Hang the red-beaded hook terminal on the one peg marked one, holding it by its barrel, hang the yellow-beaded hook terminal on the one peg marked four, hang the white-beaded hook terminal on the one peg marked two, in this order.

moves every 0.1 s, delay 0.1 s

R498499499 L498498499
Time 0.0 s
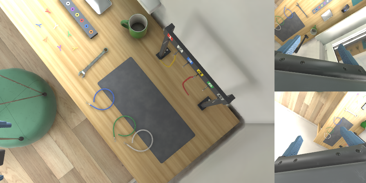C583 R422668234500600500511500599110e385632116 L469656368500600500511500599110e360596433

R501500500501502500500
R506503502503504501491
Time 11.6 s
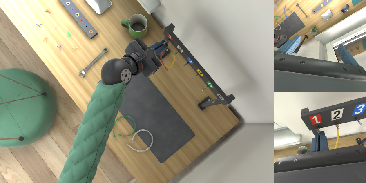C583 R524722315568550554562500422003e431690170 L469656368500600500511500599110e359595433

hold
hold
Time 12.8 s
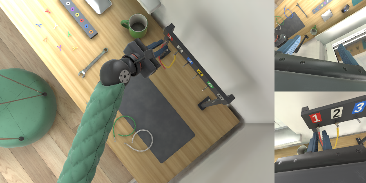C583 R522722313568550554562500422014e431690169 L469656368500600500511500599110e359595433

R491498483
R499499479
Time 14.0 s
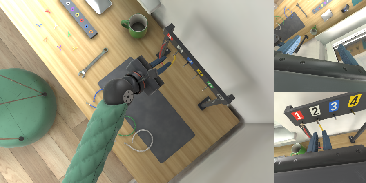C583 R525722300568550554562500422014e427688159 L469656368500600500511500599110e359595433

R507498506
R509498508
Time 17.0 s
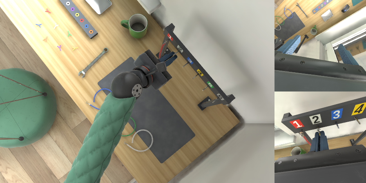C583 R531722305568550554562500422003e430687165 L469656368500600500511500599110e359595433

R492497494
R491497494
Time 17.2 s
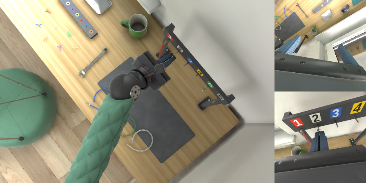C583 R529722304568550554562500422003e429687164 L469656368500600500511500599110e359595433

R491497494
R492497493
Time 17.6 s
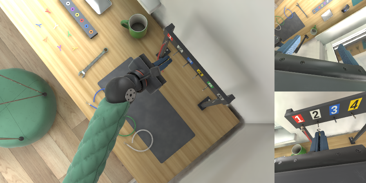C583 R526721301568550554562500422003e428687160 L469656368500600500511500599110e359595433

R511498478e498495495
R519498470e497495493
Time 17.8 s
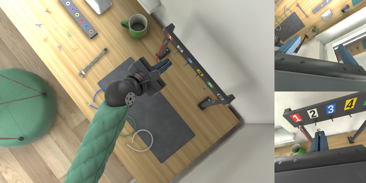C583 R527721298568550554562500422003e427686158 L469656368500600500511500599110e359595433

R523498467e497492493
R522498471e499491497
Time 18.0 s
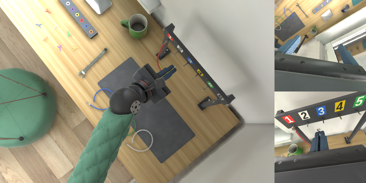C583 R531721292568550554562500422003e426685155 L469656368500600500511500599110e359595433

R520498479e501494502
R516499488e504496508
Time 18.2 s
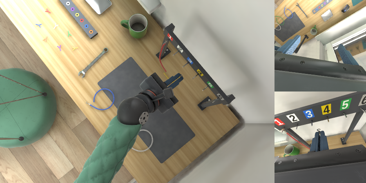C583 R536721286568550554562500422003e425683153 L469656368500600500511500599110e359596433

R509499496
R504499499
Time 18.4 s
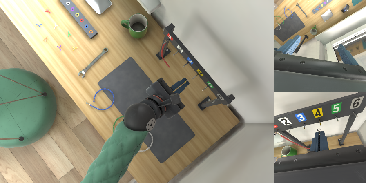C583 R540721283568550554563500422003e425681154 L469656368500600500511500599110e359596433

L498498499
hold
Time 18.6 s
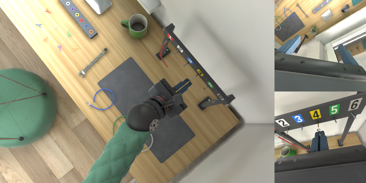C583 R542721283568550554562500422003e425681154 L469656368500600500511500599110e359596433

hold
hold
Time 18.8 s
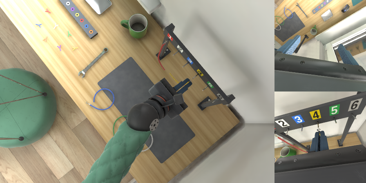C583 R542721283568550554562500422003e425681154 L469656368500600500511500599110e359596433

hold
hold
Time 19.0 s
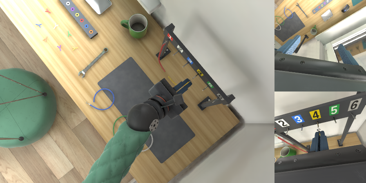C583 R542721283568550554562500422003e425681154 L469656368500600500511500599110e359596433

R500499501
R501499502
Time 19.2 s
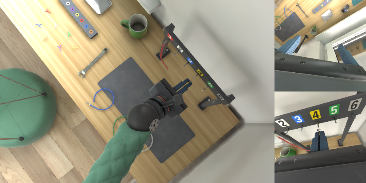C583 R542721283568550554562500422003e425681154 L469656368500600500511500599110e359596433

R502499503
R502499503
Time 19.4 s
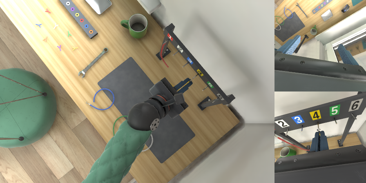C583 R543721284568550554562500422003e426681155 L469656368500600500511500599110e359596433

R503499503
R504499503
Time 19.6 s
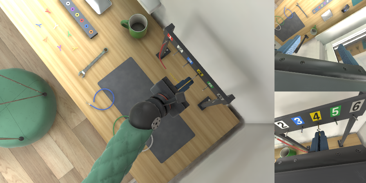C583 R543722284568550554562500422003e426681156 L469656368500600500511500599110e359596433

R504499504
R503499503
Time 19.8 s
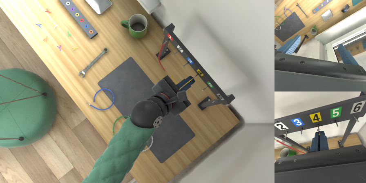C583 R545722285568550554562500422003e427681158 L469656368500600500511500599110e359596433

R502499502
R500499501
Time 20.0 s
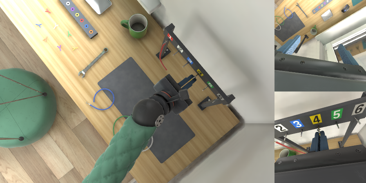C583 R546722286568550554562500422003e427681159 L469656368500600500511500599110e359596433

hold
R498499499
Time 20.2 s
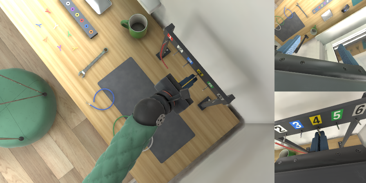C583 R546722287568550554562500422003e428682160 L469656368500600500511500599110e359596433

hold
hold
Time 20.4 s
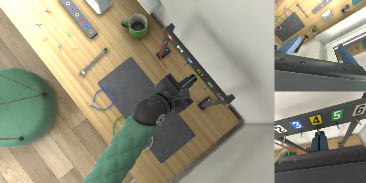C583 R546722287568550554562500422003e428682159 L469656368500600500511500599110e359596433

hold
hold
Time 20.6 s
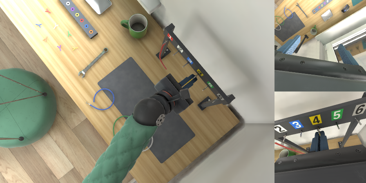C583 R546722287568550554562500422003e428682159 L469656368500600500511500599110e359596433

hold
hold
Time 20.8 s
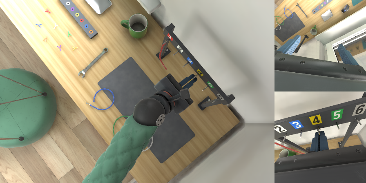C583 R546722287568550554562500422003e428682159 L469656368500600500511500599110e359596433

R498498500500500500511
hold
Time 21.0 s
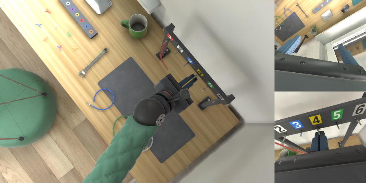C583 R546722287568550554562500422003e428682159 L469656368500600500511500599110e359596433

hold
hold
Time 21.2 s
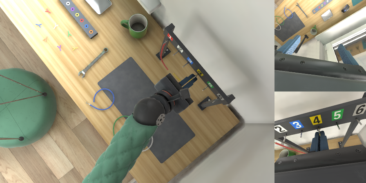C583 R546722287568550554562500422011e428682160 L469656368500600500511500599110e359596433

hold
hold
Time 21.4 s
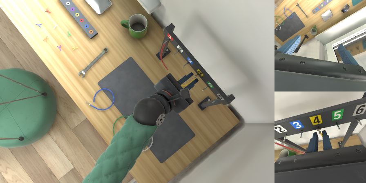C583 R546722287568550554562500422014e428682160 L469656368500600500511500599110e359596433

R496499497
R493499494
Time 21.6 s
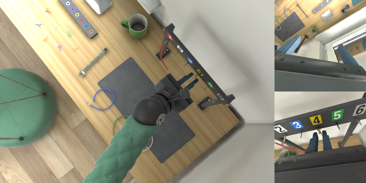C583 R546722287568550554562500422014e428682160 L469656368500600500511500599110e359596433

R488499491
R484500487499499500500
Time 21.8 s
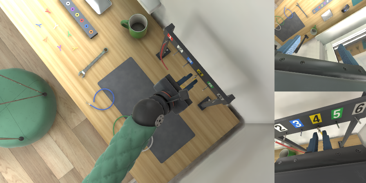C583 R545722286568550554562500422014e427682158 L469656368500600500511500599110e359596433

R480505483496496500500e495493489
R478511481491492499500e495485488
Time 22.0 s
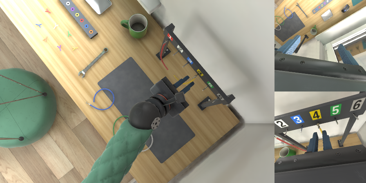C583 R542723283567550554563499422014e425682155 L469656368500600500511500599110e359596433

R476517478485488499500e495477490 Le510500496
R474526477481484500500e496474494
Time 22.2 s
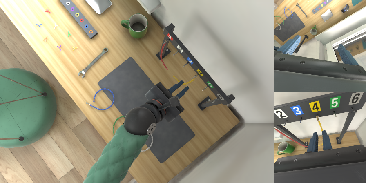C583 R538725279565553554567494426014e423679151 L469656368500600500511500599110e359595433

R475527477478482500500e497477497
R474530476475480499500e499485500
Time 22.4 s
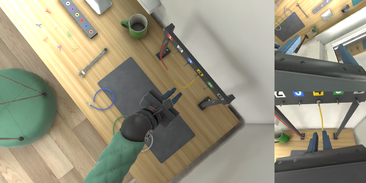C583 R533731274559560553575484436014e422673148 L469656368500600500511500599110e359595433

R474531474475480499500e500491501
R475530473475480500500e501492503
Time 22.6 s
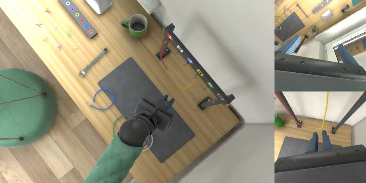C583 R527738269552570549583472452014e420668146 L469656368500600500511500599110e359595433

R475530473475480500500
R475530473475480499500
